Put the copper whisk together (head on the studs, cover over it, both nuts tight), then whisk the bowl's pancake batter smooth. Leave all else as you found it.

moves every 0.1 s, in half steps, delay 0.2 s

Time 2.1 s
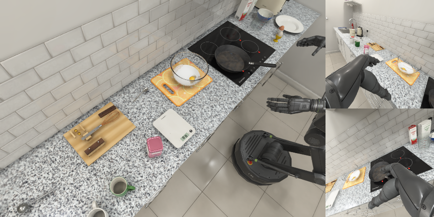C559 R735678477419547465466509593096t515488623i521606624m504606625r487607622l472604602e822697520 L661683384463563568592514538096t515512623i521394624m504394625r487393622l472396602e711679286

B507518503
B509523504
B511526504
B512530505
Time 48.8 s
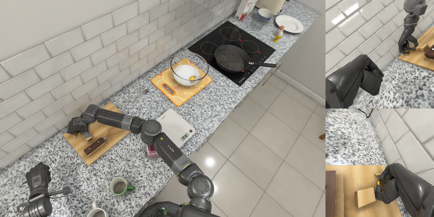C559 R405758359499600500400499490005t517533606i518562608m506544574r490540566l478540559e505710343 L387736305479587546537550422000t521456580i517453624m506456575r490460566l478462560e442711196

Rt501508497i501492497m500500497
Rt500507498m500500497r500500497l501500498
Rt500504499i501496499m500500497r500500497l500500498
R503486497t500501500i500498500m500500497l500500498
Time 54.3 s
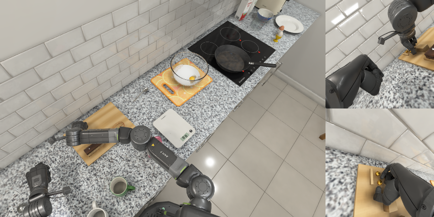C559 R406759359500600500471500596013t517527606i517567607m507543574r490540566l478539559e494705333 L387736305479587546537550422000t521456580i517453624m506456575r490460566l478462560e443711196

Rt501503498i501497498m500500499r500500499l501500499
Rt500499500i500496500m499500500r500500501l501500500
Rt500500501r500500501
Rt499502501i500496501m500500501l500500501
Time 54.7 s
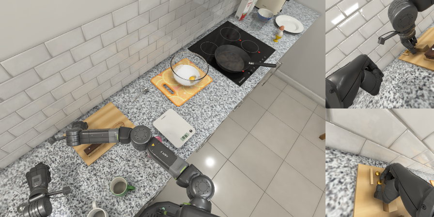C559 R407759359500600500471500596005t518533606i518562607m506543574r490540565l479539559e494705333 L387736305479587546537550422000t521456580i517453624m506456575r490460566l478462560e443711196

Rt500500499i500499499
Rt501504497i501496497m500500499r500500498l500500499
Rt501507496i501493496m500500497r500500497l501500497
R501492498t501508496i502492496r500500497
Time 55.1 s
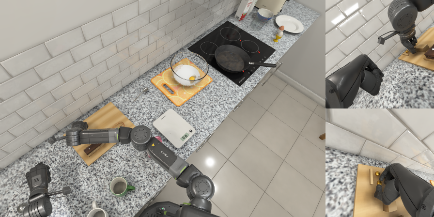C559 R407759359500600500472500596004t517532606i518559608m506543574r490540566l479539560e494705333 L387736305479587546537550422000t521456580i517453624m506456575r490460566l478462560e443711196

R503468497t501509496i502491496m500500497r500500497l501500497
R503442497500498500500m500500497r500500497
R507426490500492500500t500509496m500500497r500500497l500500498
R514430483500484500500m500500497r500500497l500500498
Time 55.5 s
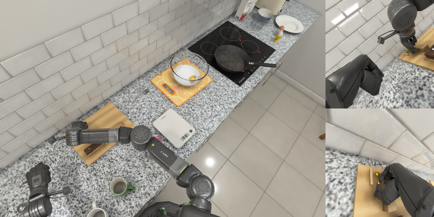C559 R407756359500600500471500596002t518533606i519559608m506543570r490540562l479539556e494703334 L387736306479587546537550422000t521456580i517453624m506456575r490460566l478462560e443711196

R520450475500474500500
R527470469500466500500m500500497r500501497l500501498
R528488465500464500500
R529494463500462500500m500500497l500501498e545496537
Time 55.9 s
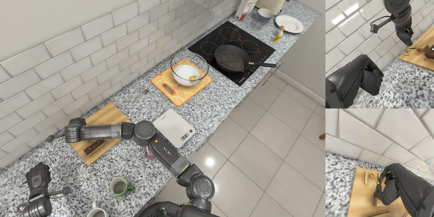C559 R409745355500600500460500591002t518533606i519559608m506543567r490540559l479539554e500699340 L387736305479586546537550422000t521456580i517453624m506456575r490460566l478462560e443711196

R529498463500462500500m500501498r499501499l500501499
R529498463500462500500
R529496463500462500500
R530496463500462500500m500501499r500501499l500501499
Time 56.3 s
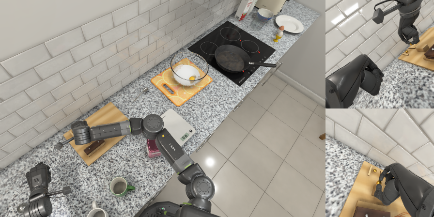C559 R414744349500600501438499578003t518533606i519559608m506544563r490541557l479541552e509699347 L387737305479587545537550422000t521456580i517453624m506456575r490460566l478462560e442712195

R530498463498462499500
R530498463498462499500
R529498463500462500500
R526496464500462500500
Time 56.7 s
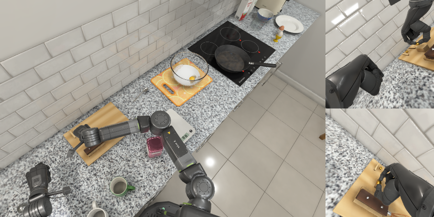C559 R420744342500600500420500560003t518533606i519559608m506545563r490542556l478542551e517700352 L387736305479587546537550422000t521456580i517453624m506456575r490460566l478462560e442712195

R525500468500466500500e524498510
R521504473500472500500
R515510480500482500500
R507518490
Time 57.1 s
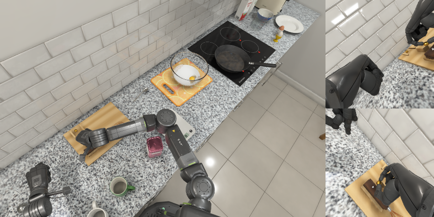C559 R425744336500600500408499539003t518533606i519559608m506545562r490542556l478542551e523700354 L387736305479587545537550422000t521456580i517453624m506456575r490460566l478462560e443711196

R501512496
hold
hold
hold
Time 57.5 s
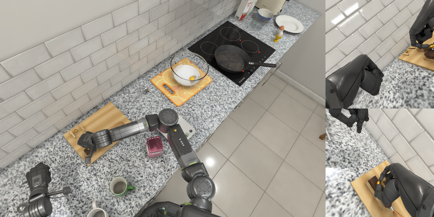C559 R426747335500600500406500534003t518533606i519559608m506545562r490542556l478542551e523701354 L387736305479587546537550422000t521456580i517453624m506456575r490460566l478462560e443711196

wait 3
R502498501
R501500504
hold
hold
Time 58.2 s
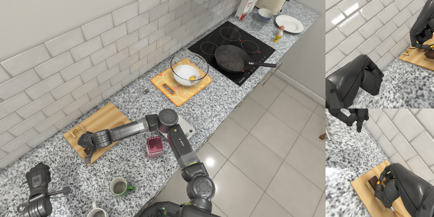C559 R426747335500600500406500534003t518533606i519559608m506545562r490542556l478542551e524701355 L387736305479587546537550422000t521456580i517453624m506456575r490460566l478462560e443711196

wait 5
R501498498
hold
R501500498
R501504498
R501506498
R501506498
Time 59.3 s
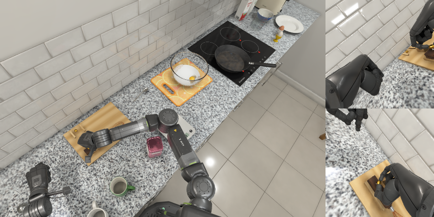C559 R426748336500600500406500534003t518533606i519559608m506545562r490542556l478542551e524702355 L387736305479587546537550422000t521456580i517453624m506456575r490460566l478462560e443711196

R501504498
R501504498
hold
hold
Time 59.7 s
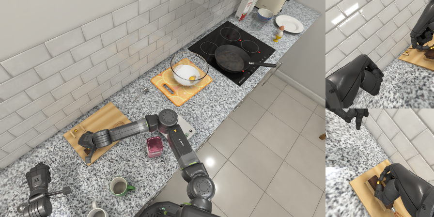C559 R426749336500600500406499534003t518533606i519559608m506545562r490542556l478542551e524702354 L387736305479587546537550422000t521456580i517453624m506456575r490460566l478462560e443711196

R503500497501542498500
R504500495499586497500
R504500495500616500500e425492464
R502500494502614501500t502509496r500501500
R502500494502578501500
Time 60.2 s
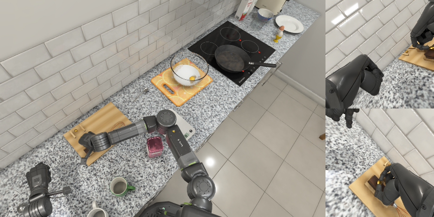C559 R426749336500600499423501564003t518533606i519559608m506545562r490542556l478542551e516702351 L387736305479587545537550422000t521456580i517453624m506456575r490460566l478462560e443711196

hold
hold
hold
hold
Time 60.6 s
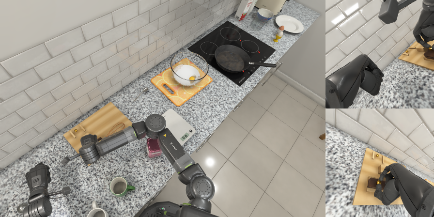C559 R426749335500600500457500590003t519533606i519559608m506545562r490543556l478542551e509701347 L387736305479587546537550422000t521456580i517453624m506456575r490460566l478462560e442711196

Rt500505498i500495498
Rt499500500i500499500
Rt500499500i500501500
R502494501t500498500i500502500
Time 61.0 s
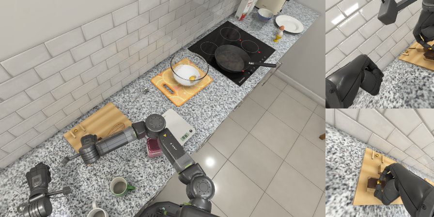C559 R426749335500600500457500590003t519533606i519559608m506545562r490543556l478542551e509701347 L387736305479587546537550422000t521456580i517453624m506456575r490460566l478462560e442711196

R496470505500496500500t500497501i500503500
R487446515500490500500t500496501i500503500
R473450527500478500500t499493500i499507500m500499504r500498503l500499503
R463474539500468500500t499496499m500498507r500497504
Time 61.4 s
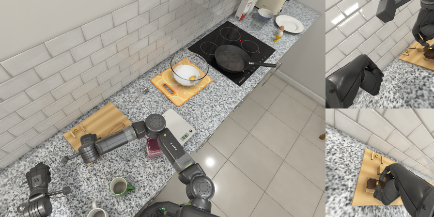C559 R425745337500600500455500589008t519530607i519562608m506545562r490543556l478542551e509700347 L387736306479587545537550422000t521456580i517453624m506456575r490460566l478462560e442711196

R458492547500464500500m500499508r500498507l501498506
R455498551502462501500t499500500m500500506e500498500
R455498551502462501500i499501500m500500504r500500504l500500503
R455496549501462503500m500500503r500500502l500500502
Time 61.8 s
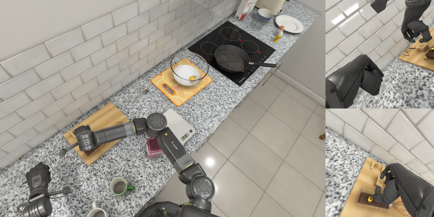C559 R417742346501600500436501577014t518526606i518568608m506543571r490540563l479539557e510699347 L387736305479587545537550422000t521456580i517453624m506456575r490460566l478462560e442711196

R456496547499462502500r500500502l500500502
R456498547499462502500
R455500549502462501500
R456504547501464503500
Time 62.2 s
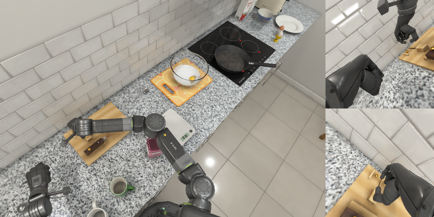C559 R408742355501600500419501558015t517526606i517568608m506543574r490540566l478539559e507700345 L387736305479587546537550422000t521456580i517453624m506456575r490460566l478462560e442711195

R468530536501472503500
R481554521499482502500
R493546508
R498520499
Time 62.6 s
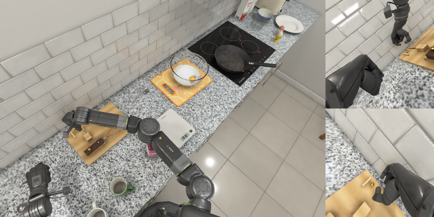C559 R401748363500600500409500541015t517526606i517568608m506543574r490540566l478539559e501703341 L387736305479587546537550422000t521456580i517453624m506456575r490460566l478462560e442711195

R501500496502500501500
hold
hold
hold
